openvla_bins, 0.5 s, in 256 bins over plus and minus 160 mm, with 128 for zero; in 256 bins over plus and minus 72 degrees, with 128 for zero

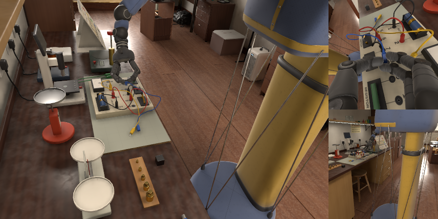R -184 -132 1161, 15 97 -16, -98 17 7, 0, tips 0 -11 160, 15 15 163, -15 1 157. Base. Camera 1431, 9 -80 -59

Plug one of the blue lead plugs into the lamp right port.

124 121 125 170 105 133 0 128 129 128 128 128 128 128 128 128 128 128 128
